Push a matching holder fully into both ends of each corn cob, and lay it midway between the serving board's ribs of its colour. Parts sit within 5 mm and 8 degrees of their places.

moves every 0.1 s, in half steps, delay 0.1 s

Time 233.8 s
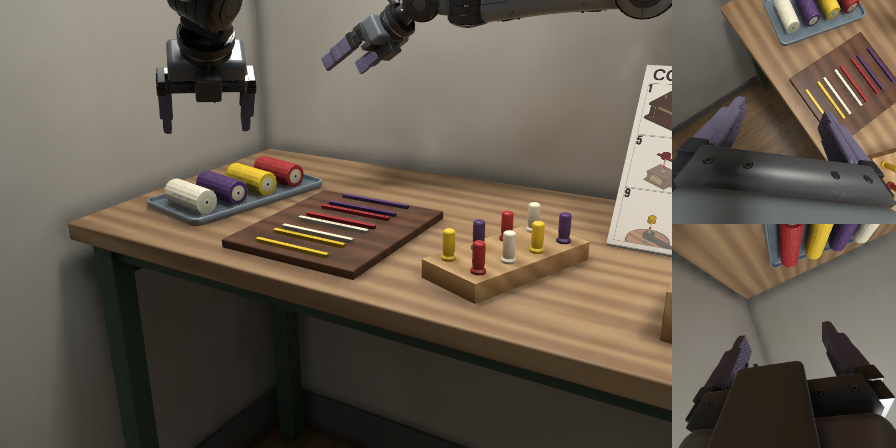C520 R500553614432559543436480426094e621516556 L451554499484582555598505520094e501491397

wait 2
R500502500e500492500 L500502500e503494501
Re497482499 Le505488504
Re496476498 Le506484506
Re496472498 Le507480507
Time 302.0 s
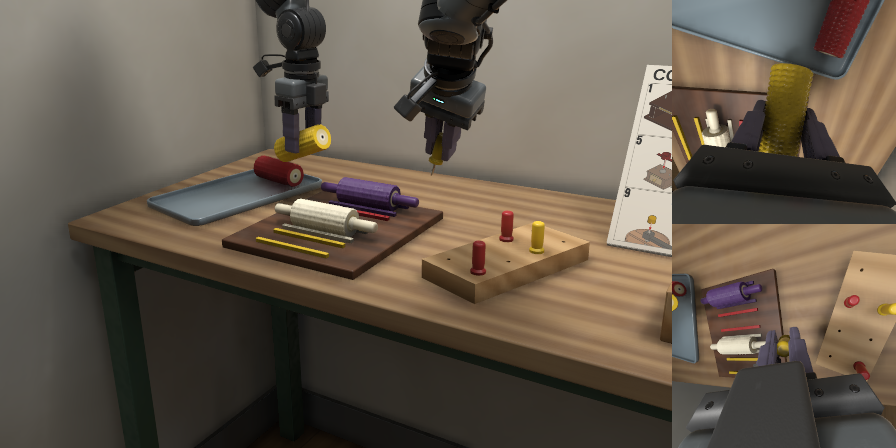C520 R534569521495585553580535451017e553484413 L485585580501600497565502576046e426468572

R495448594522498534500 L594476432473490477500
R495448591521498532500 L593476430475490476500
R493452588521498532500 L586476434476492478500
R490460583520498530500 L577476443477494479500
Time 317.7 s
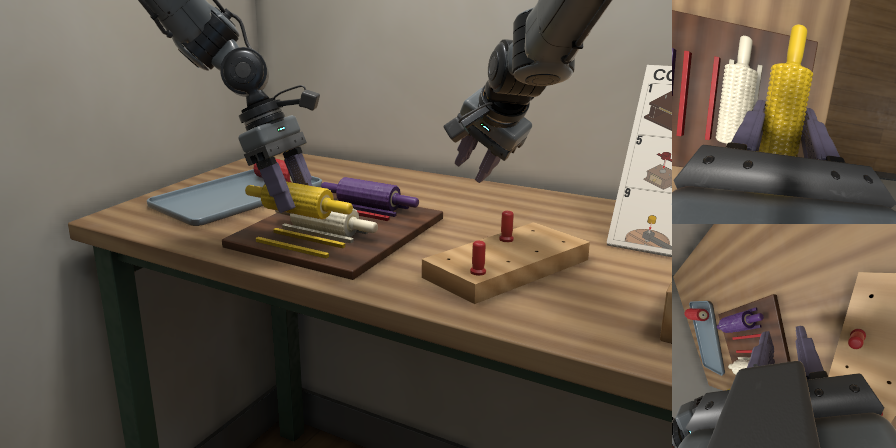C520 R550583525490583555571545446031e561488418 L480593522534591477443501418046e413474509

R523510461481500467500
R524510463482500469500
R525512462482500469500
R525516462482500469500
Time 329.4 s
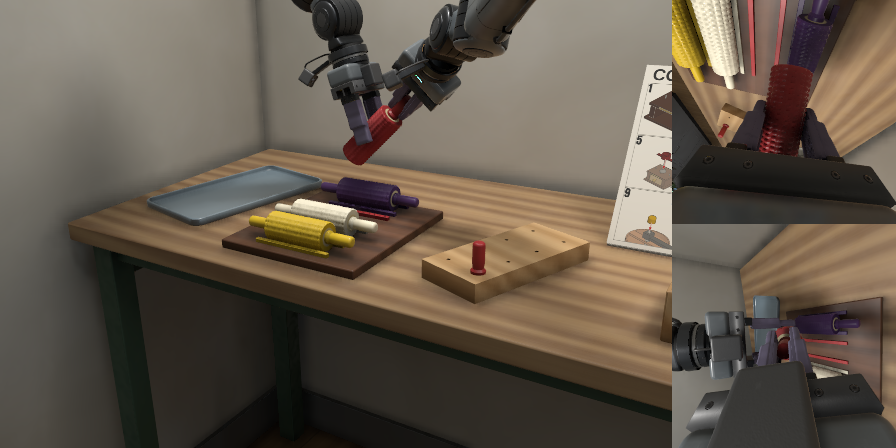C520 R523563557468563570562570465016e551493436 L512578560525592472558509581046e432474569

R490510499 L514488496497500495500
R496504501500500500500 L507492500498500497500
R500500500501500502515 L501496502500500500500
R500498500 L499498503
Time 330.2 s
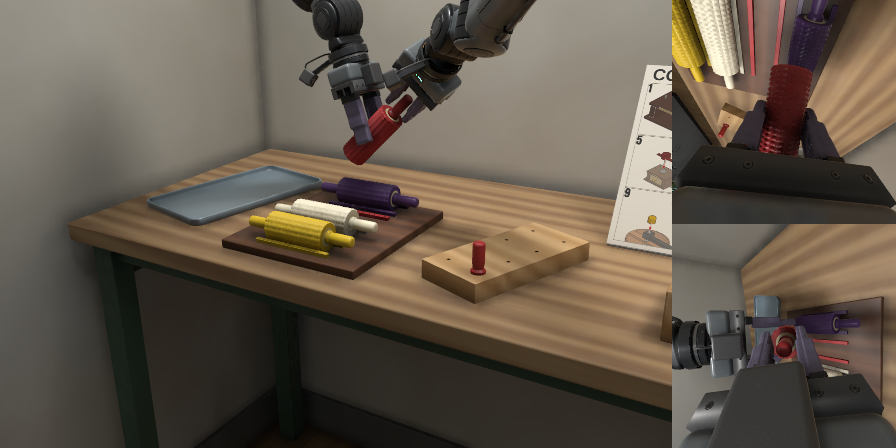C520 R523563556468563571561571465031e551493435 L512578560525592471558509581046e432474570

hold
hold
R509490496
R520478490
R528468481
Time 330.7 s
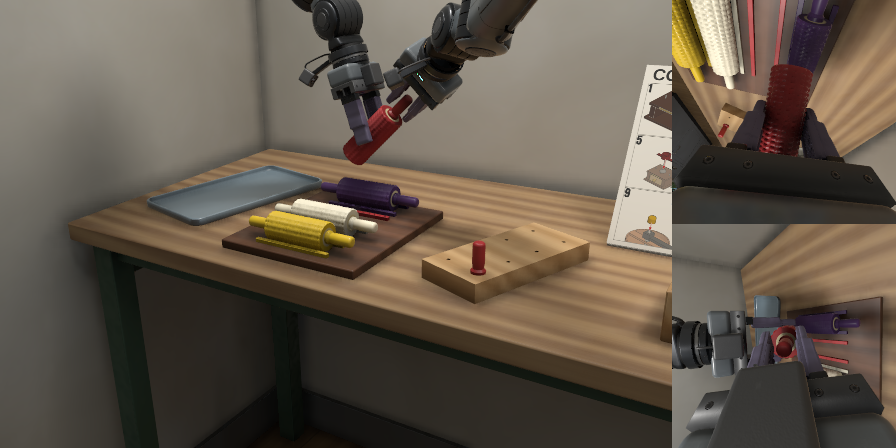C520 R525562556468563571561571465031e552492433 L512578560525592471558509581046e432474570

R532464472499500498500
R528486458495500492500 L500500500498496501500
R519514442490500485500 L500500500497488502500
R515532424487502480500 L497502499492462505500
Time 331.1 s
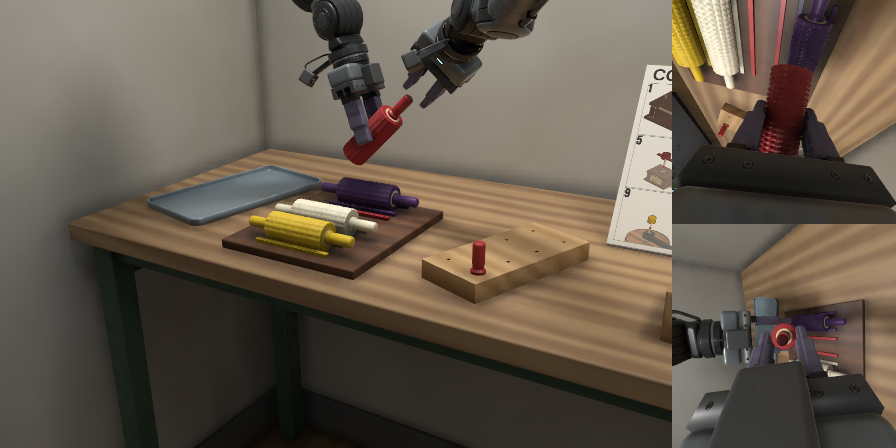C520 R531558546472568568566565462031e554490424 L512578560526592471555511583046e432474569

R515542406484502475500 L498502501484436508500
R516546399481502474500 L498504501478418510500
R518546400481504474500 L499504503474408512500
R517546401483502473500e499474458 L499504503469406511500e477506465
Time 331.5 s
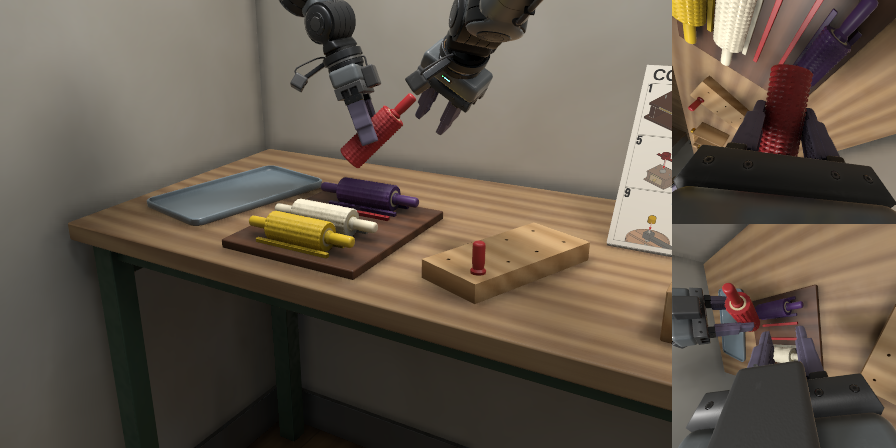C520 R535566527485579559575549454031e553484412 L512579560533591474507525597046e426475562

R517546398481502472500e498476463 L499506503466406510500
R518544400480504473500 L499506506465406508500
R517544398481504474500 L497504502461406506500
R517546398481502474500 L497504502458408506500
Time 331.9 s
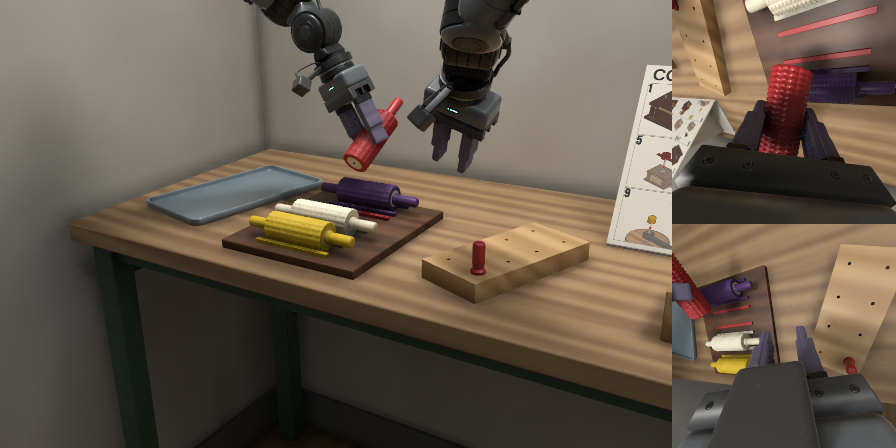C520 R539576505503588547581525447031e551478405 L511580561544587479441546567046e422477552

R518548403481502474500 L499504503456410505500
R516548418485502477500 L499504503453412504500
R512544437488502482500 L498504504452412503500
R506530465493502490500 L499504503448412501500
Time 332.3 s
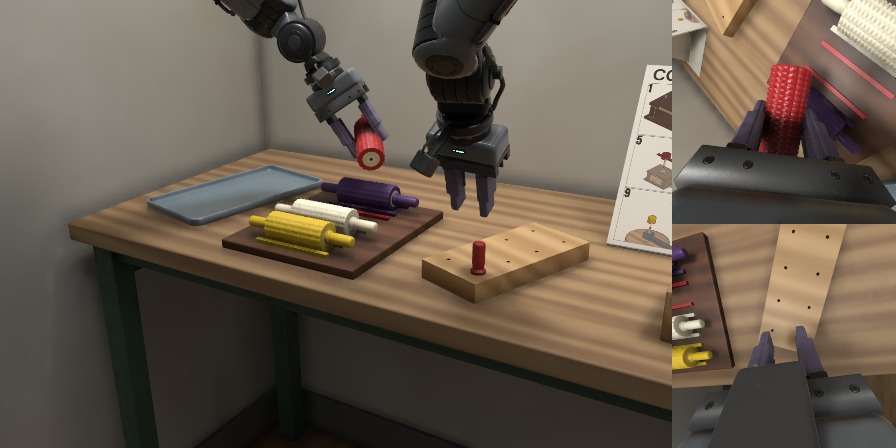C520 R542587485520591536583503445031e548477404 L511581561555582484416555496046e421480540

R502514489 L499504503445414500500
R502504499 L501504504447420499500
L499504503450430497500
L498502501465450497500
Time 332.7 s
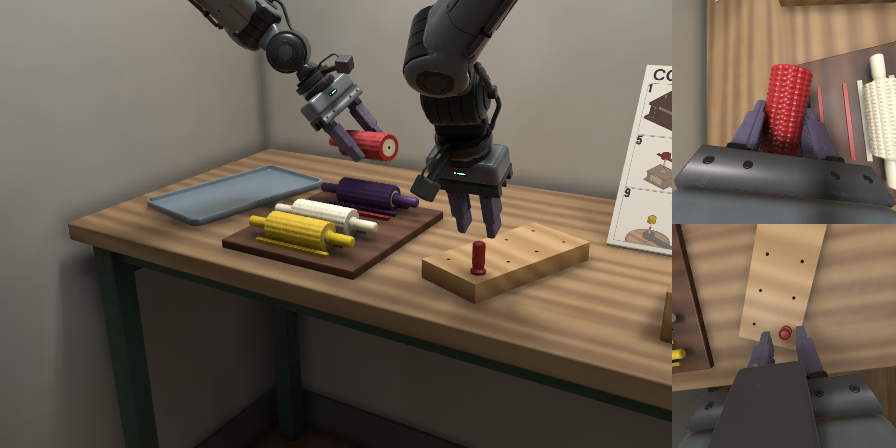C520 R543590482523591534583500444031e547477405 L511583562565575490447535423046e423484528

L498500501480474499500
L498500501491490501500
hold
hold
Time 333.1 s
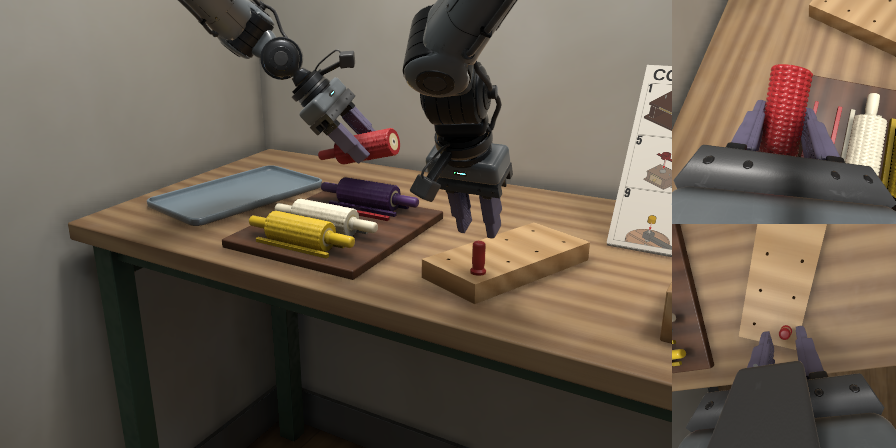C520 R543590482523591534583500444031e547477405 L510583562566574491457527414046e424484526

R501510502
R502520503499500498500
R503534505
R503546505498500501500
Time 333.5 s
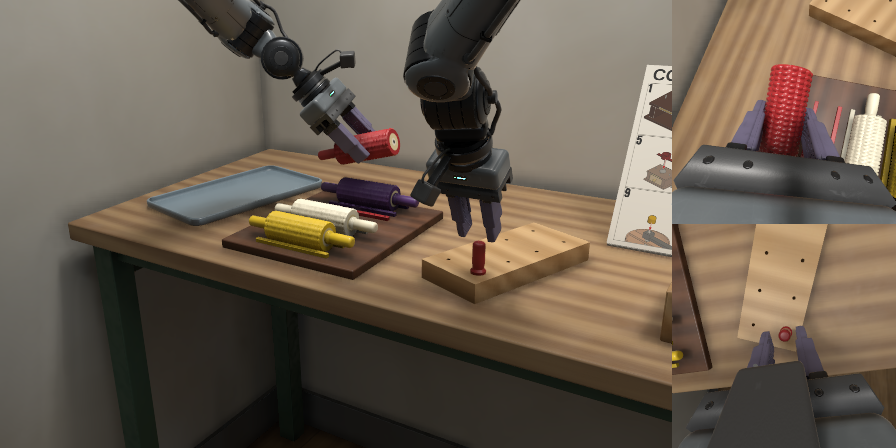C520 R543593482524591534583499444031e547479408 L511583562566574491457527414046e424484526

R504546507
R504538507500500500469
R501524504
R499510503
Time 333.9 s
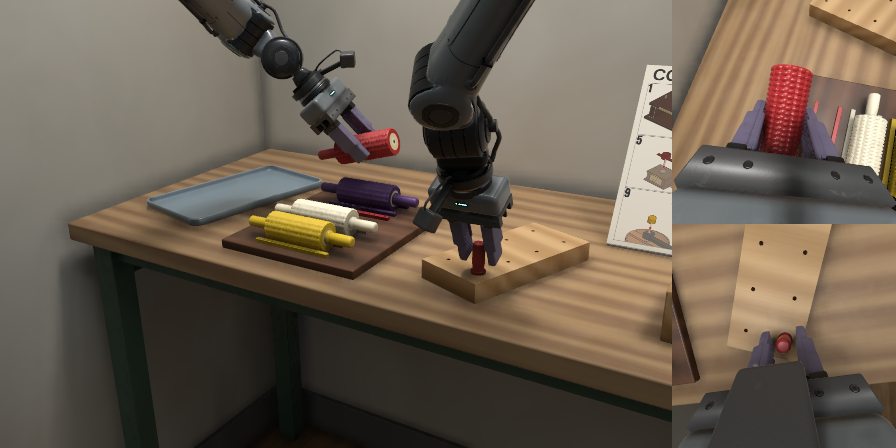C520 R544602483523591534583499444031e547483414 L510583562566574491457528414046e424484526

R502504499
hold
R500500500
hold
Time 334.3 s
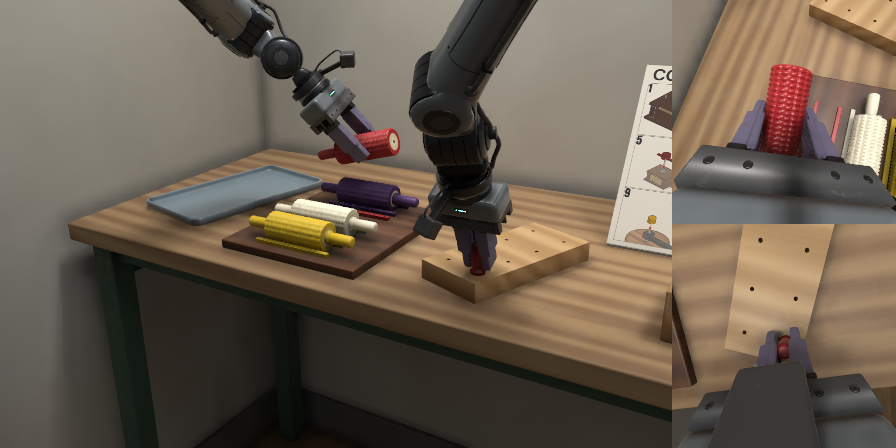C520 R544603484523591534583499444017e547483414 L511583562566574491457527414046e424484526

hold
hold
R500488500
R500470500
R501442497
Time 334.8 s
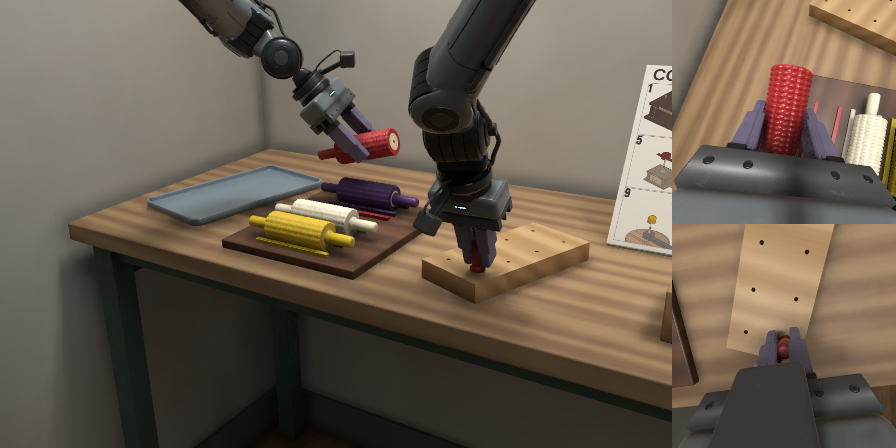C520 R544600484523591534583499444016e547482412 L510583562566574491457528414046e424484526

R500422500
R499424506501500502500
R498440516504500507500e512482471
R497466533510502515500e525494484
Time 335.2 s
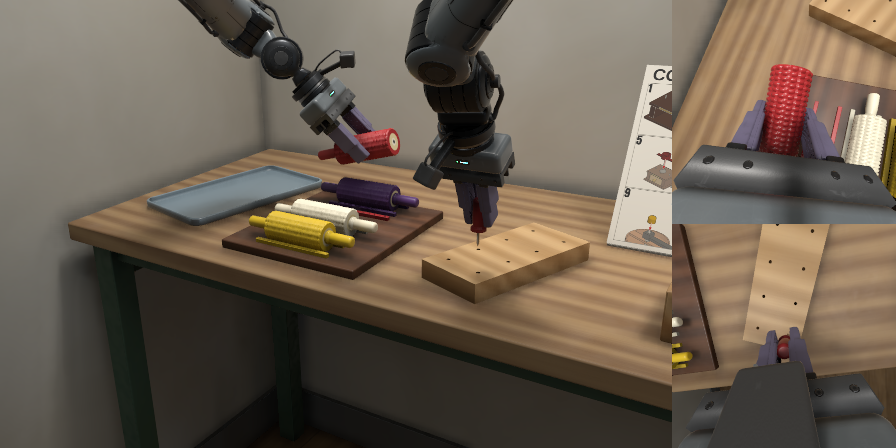C520 R544584485521591535583502444016e548476403 L510583562566574491457527414046e424484526

R494486549514502525500
R492492560517500530500
R491492563518500531500
R493492562519500533500
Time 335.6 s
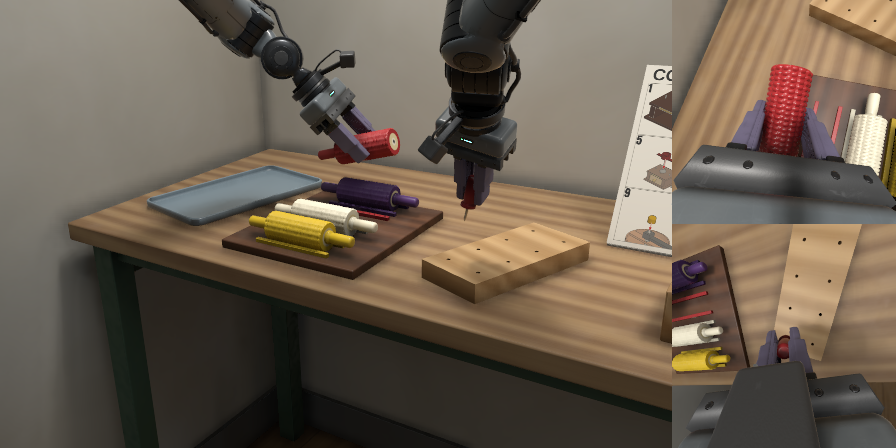C520 R542581499500588547579529445016e555478403 L510583562566574491457528414046e424484526

R491492563519500533500
R492492565519500533500
R492492565519502533500
R494490564519502533500
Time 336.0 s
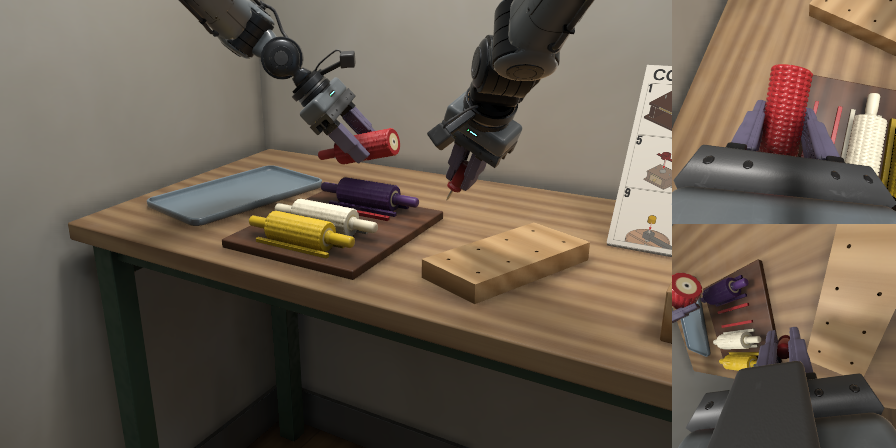C520 R540580513480578559567555451016e561482408 L511583562566574491457528414046e424484526

R491490563519500533500
R493490562519500533500
R494488564519500533500
R494488564519500533500
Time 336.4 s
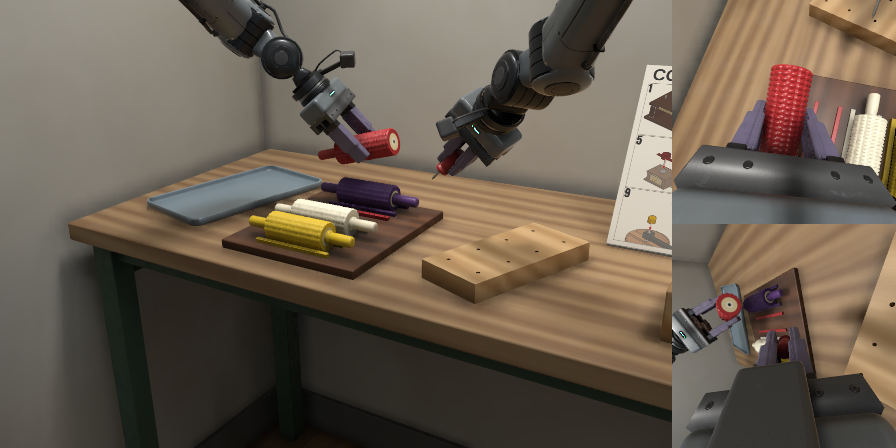C520 R538577527462561569551576460016e566488417 L511583562566574491457528414046e424484526

R495488563518502531500
R494486561518502531500
R494488561518500531500
R493488562518500531500
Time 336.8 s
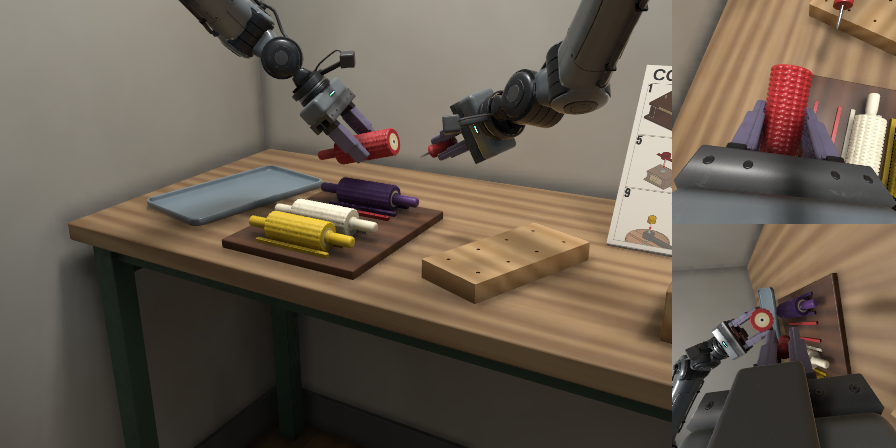C520 R537575539451543576532590470016e569493431 L510583562566574491457528414046e424484526

R490490559516500528500
R482496545510500520500
R477502531507500510500
R480504518
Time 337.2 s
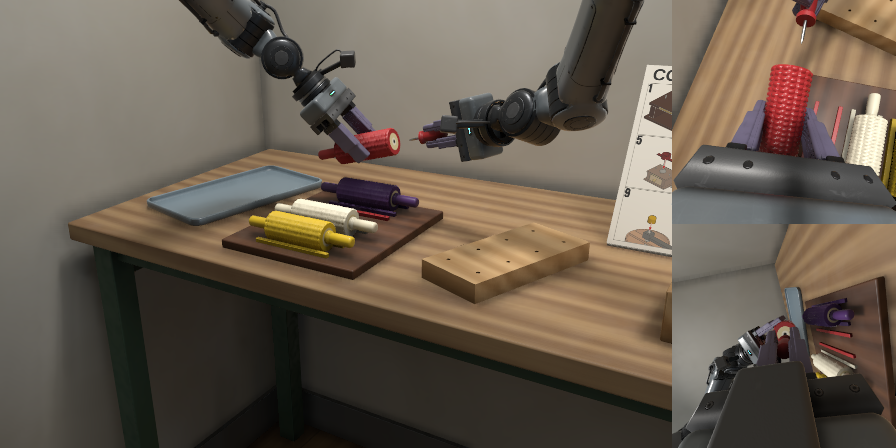C520 R534574550446528579517596478016e571496445 L511583562566574491457528414046e424484526

R489504509
hold
hold
hold
R498500501
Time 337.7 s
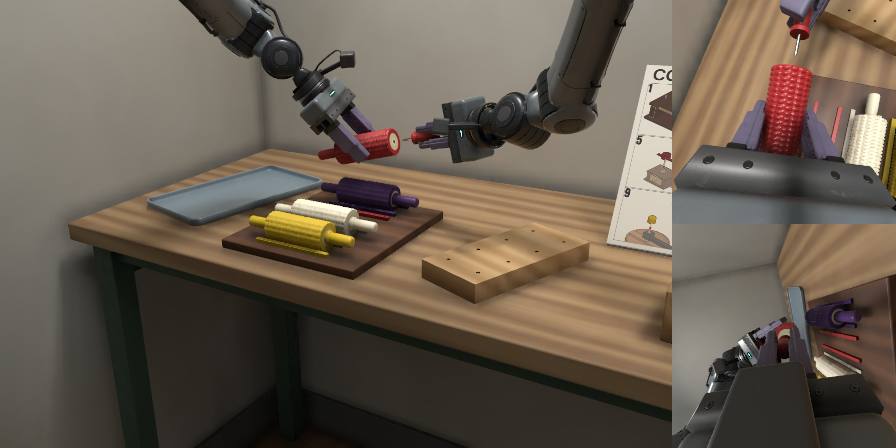C520 R532574551446528579517596478016e570496447 L510583562566574491457527414046e424484526

R496502505
R489504509
R482504512
R478506514 L502498499
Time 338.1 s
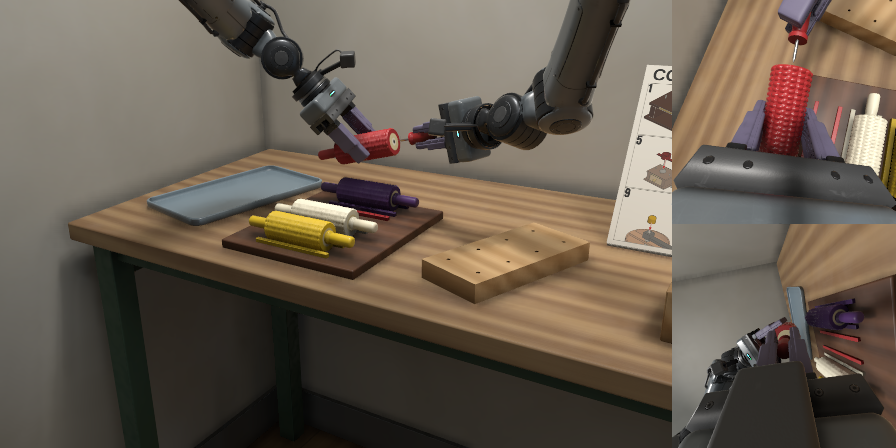C520 R530575552446528579517596478016e569497449 L511583562566574491457528414046e424484526

R478506514 L503498498
R477506513 L507496496498500497500
R476506511 L510496493
R474508512 L515494493498502494500
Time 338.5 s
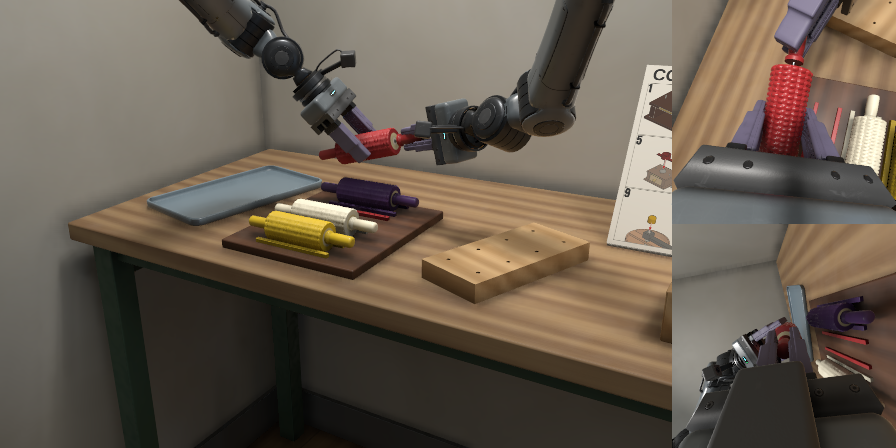C520 R526576555446528580517596478016e567497453 L511583562566574491457527414046e425484526

R470506512498500501500 L521490489497502492500
R472506511 L521490489497502492500
R474504507 L522490486496502491500
L526488485
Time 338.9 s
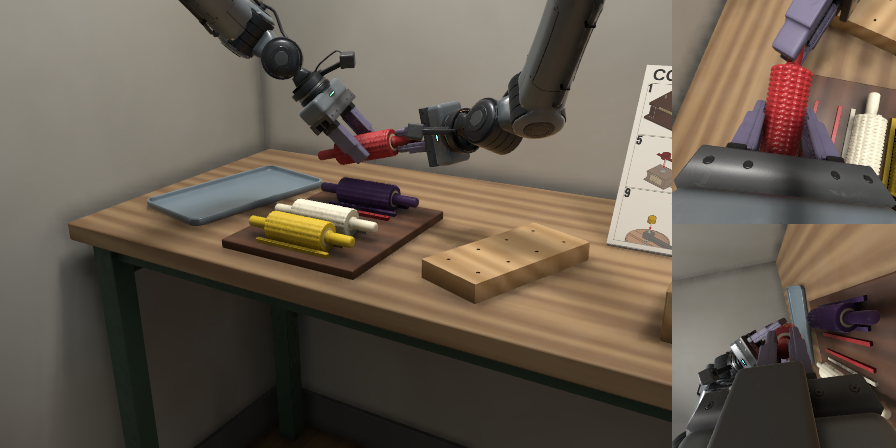C520 R524577556447528580517596478016e566497454 L510583562566574491457527414046e425484526

hold
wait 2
R482502505 L521490489e502502503
R486502504 L516492492497500492500e501502504
R494500502500500500500 L508496497498500497500
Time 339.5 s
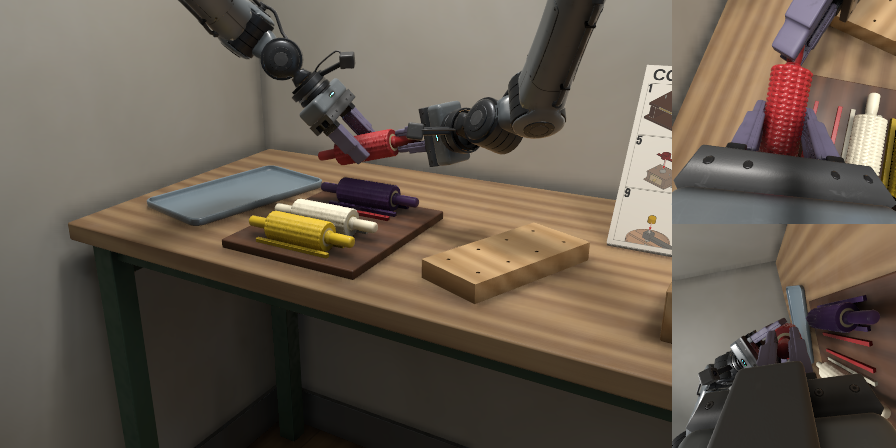C520 R524577556447528580517596478016e566497454 L510583562566574491457528414046e424484527

R499500498500500500515 L503498501500500500500
R501500497 L498500501
hold
R502500499
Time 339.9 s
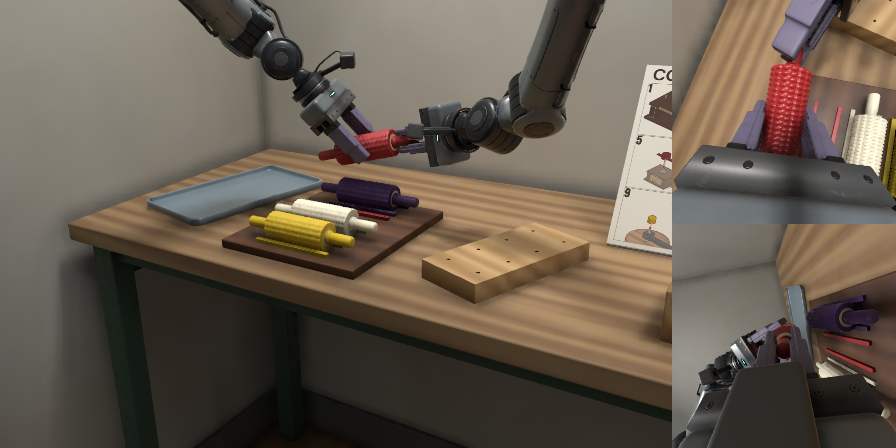C520 R524577556447528580517596478031e566497454 L510583562566574491457528414046e424484527

L500498500
hold
hold
hold
R510496493
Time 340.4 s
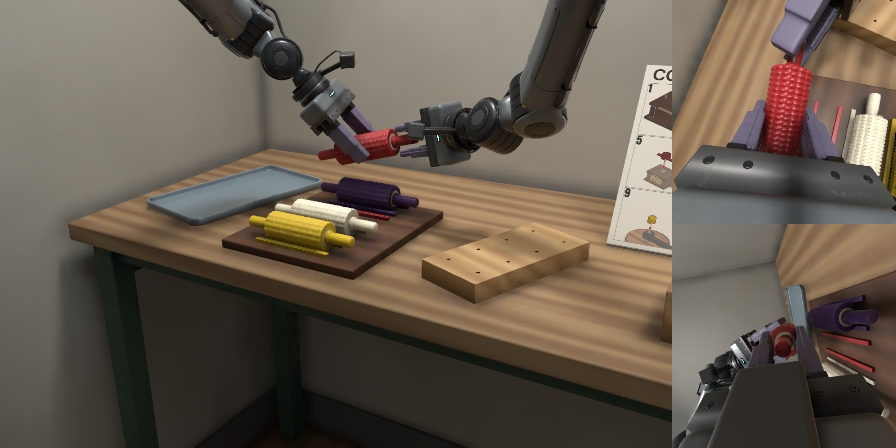C520 R524577556447528580517596478031e566497454 L510583562566574491457528414046e424484527

R525492486
R545488473
R558482465501502502540 L500500500
R558482465501500502540 L497502495499500506500
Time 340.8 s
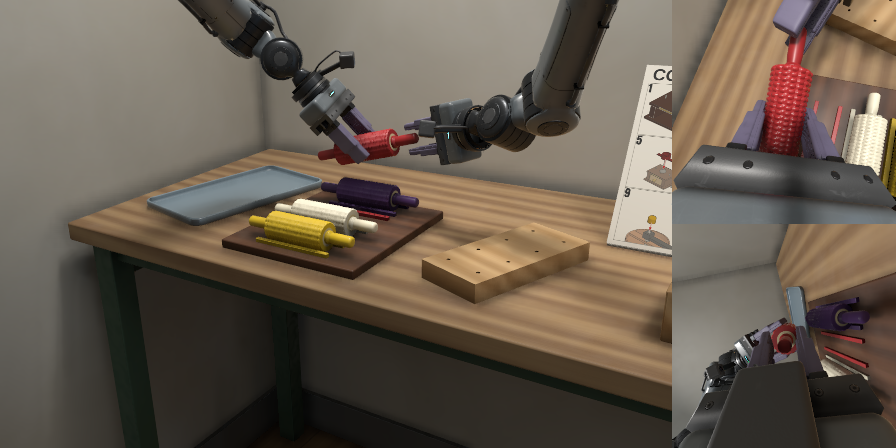C520 R532575552447528580517596478031e570497445 L510583562566574491457527414046e424484527

R551484469500500500540 L490506488498502511500
R544486476500500500540 L480512480494506520500
R534490478500500500540 L471516471491508527500
R520492490500500500530 L471520466492510532500
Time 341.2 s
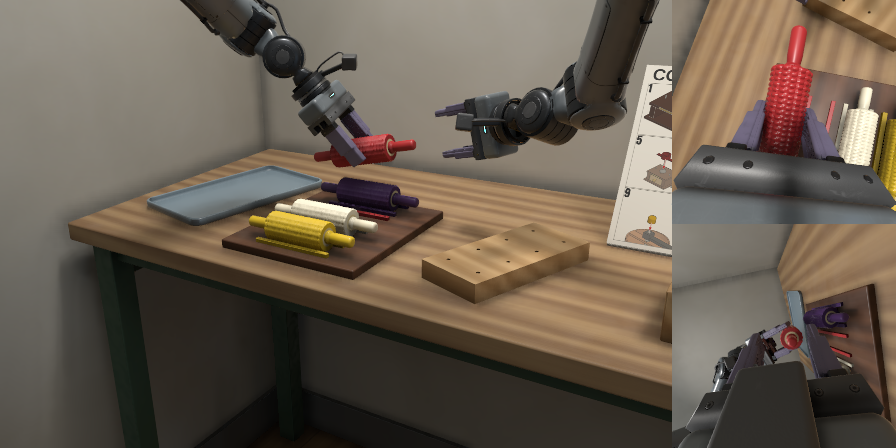C520 R543571544447528580517596478071e574495438 L506586558554583485451517415046e424484528

R508498497 L470524465492510532500
R502500499 L473526473493508526500
L480526480494506520500
L490518488496502512500
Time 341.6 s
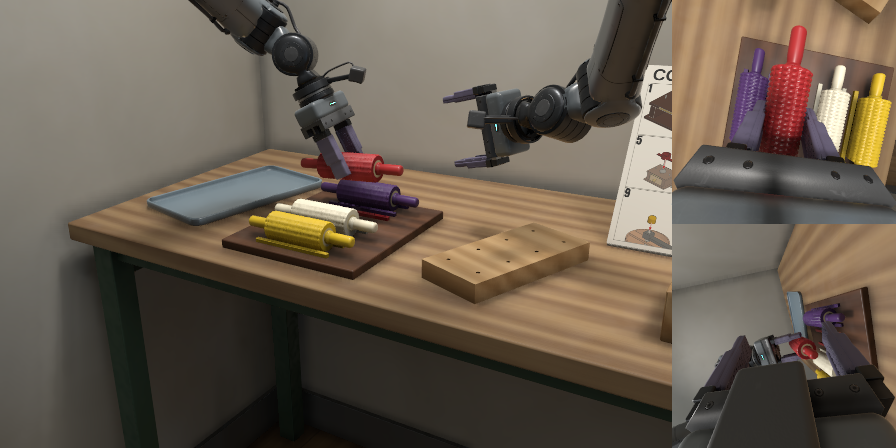C520 R544571544447528580517596478094e575495437 L500592551535591478443502418046e426485530

L497510495
hold
hold
R501500502
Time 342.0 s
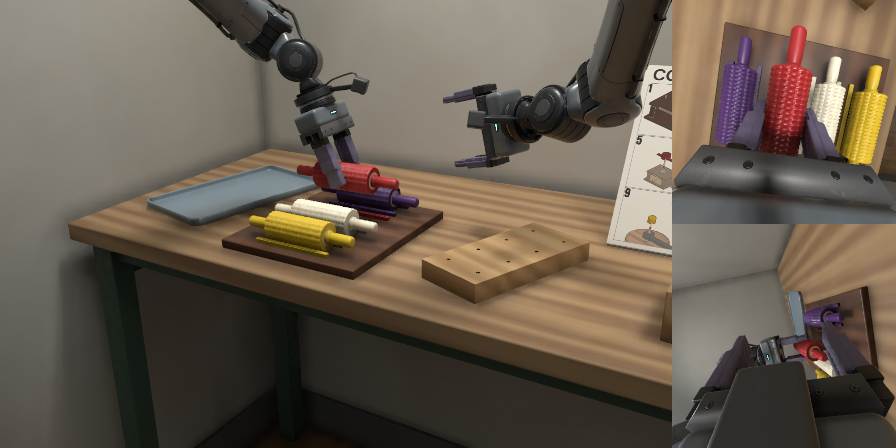C520 R544571544447528580517596478094e575495437 L500593551534591477443500418046e427486530

hold
R500500500 L500500500
L500508500
L500516500
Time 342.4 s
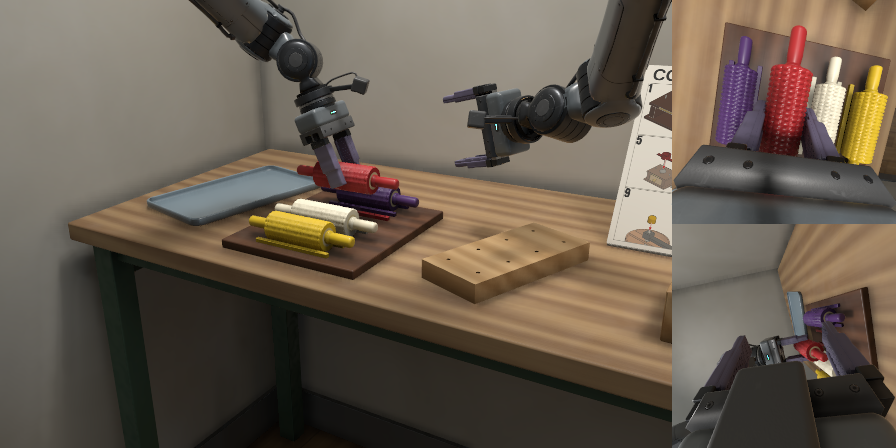C520 R544571544447528580517596478094e575495437 L500594551534591477443500418046e428486530

L500532500501502502500
L500544500
L501544502
L498536501500500500510
